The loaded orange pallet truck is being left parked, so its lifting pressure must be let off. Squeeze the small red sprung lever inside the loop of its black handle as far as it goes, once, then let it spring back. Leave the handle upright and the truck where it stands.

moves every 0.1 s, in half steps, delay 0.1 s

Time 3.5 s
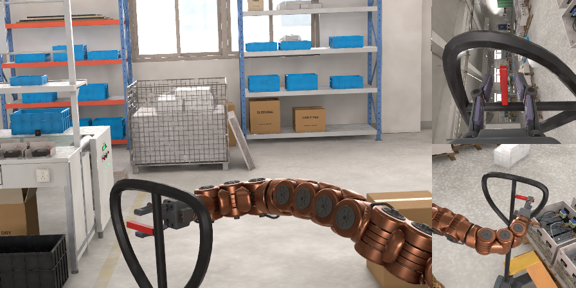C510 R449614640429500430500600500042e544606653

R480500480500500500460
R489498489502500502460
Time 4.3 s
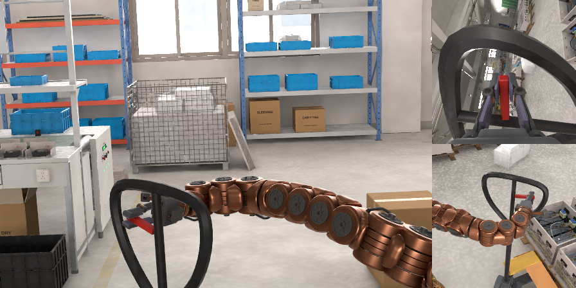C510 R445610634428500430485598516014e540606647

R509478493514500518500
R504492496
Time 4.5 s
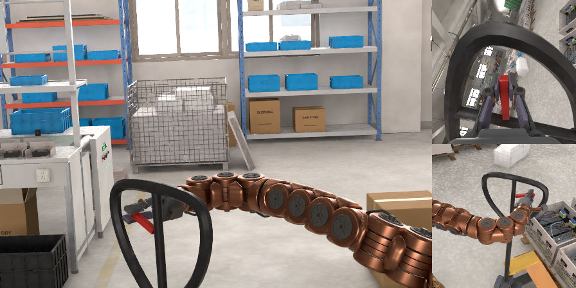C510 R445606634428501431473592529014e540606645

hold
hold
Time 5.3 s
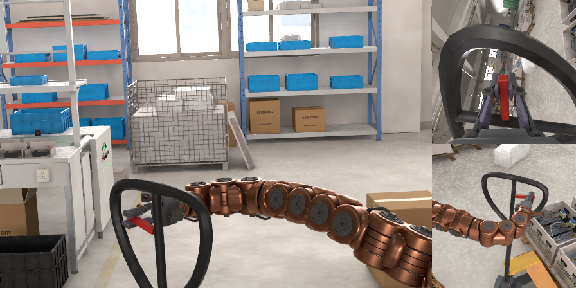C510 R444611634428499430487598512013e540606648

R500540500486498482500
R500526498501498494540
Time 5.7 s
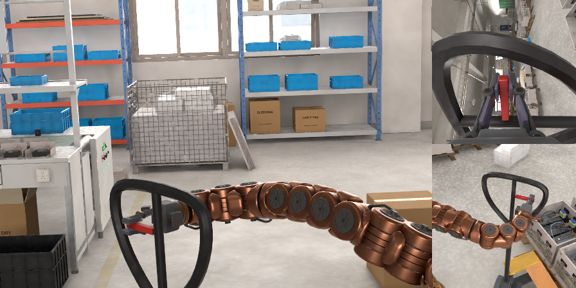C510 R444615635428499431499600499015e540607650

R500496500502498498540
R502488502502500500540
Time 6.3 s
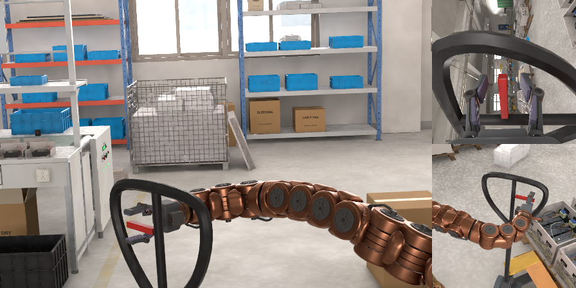C510 R445615636428500430500600500062e541606650

R567496564
R573500571e550506542
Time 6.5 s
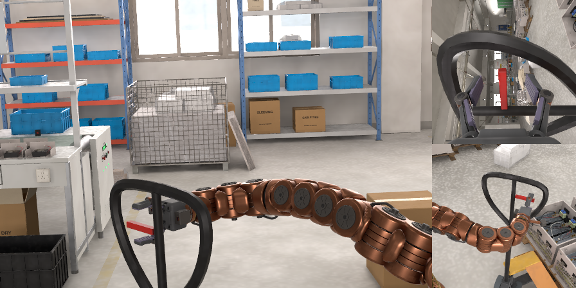C510 R450615640428500431500600500080e545605654

R565500564e542512535
R547500546
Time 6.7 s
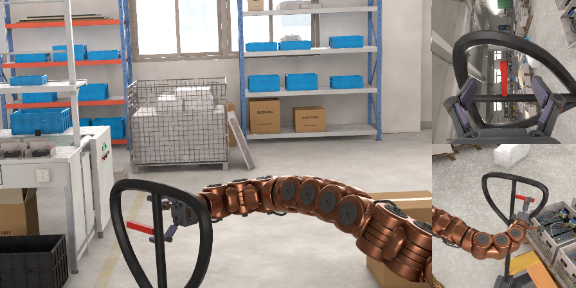C510 R456615646428500431500600500093e551605658

R525498525
hold
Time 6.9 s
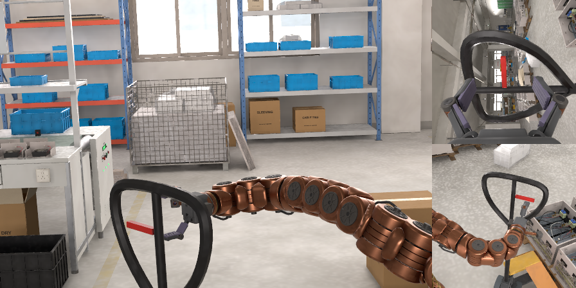C510 R463615653428500431500600500096e554606661

hold
hold
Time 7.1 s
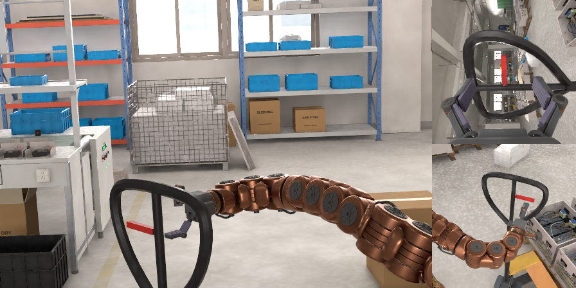C510 R464615654428500431500600500096e555606662

R502500500
hold
hold
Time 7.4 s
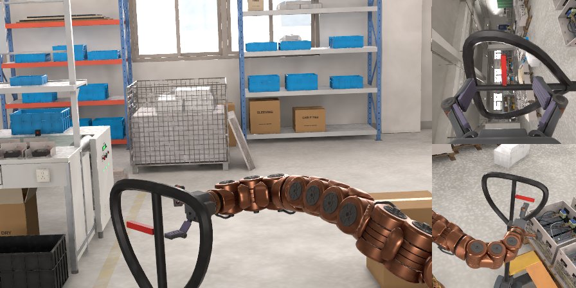C510 R464615654428500430500600500096e555607662

hold
hold
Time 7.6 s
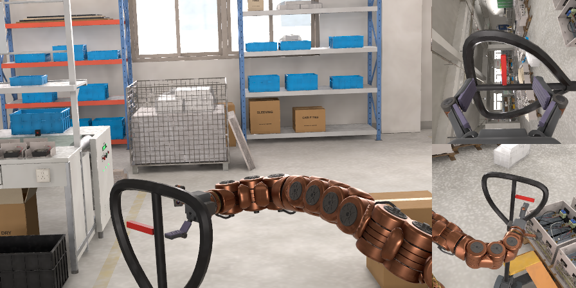C510 R464615654428500430500600500096e555607662

hold
hold
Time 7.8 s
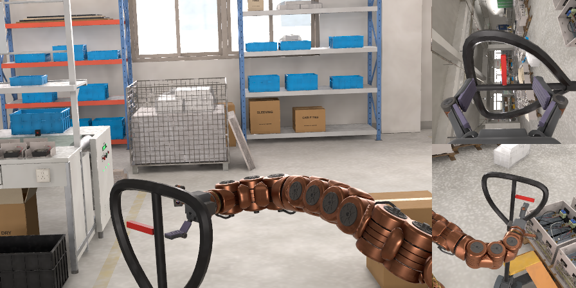C510 R464615654428500430500600500096e555607662

hold
hold
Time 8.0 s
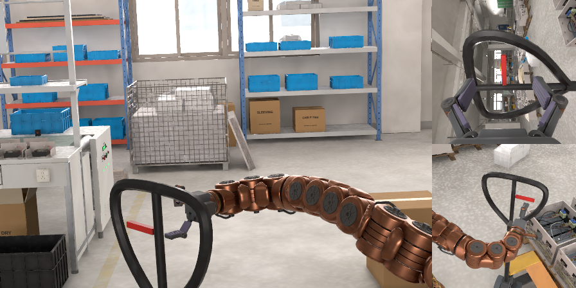C510 R464615654428500430500600500096e555607662

hold
hold
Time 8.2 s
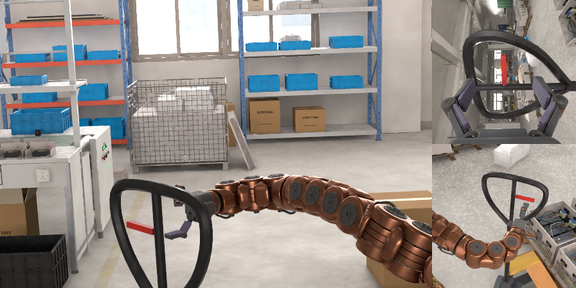C510 R464615654428500430500600500096e555607662

done
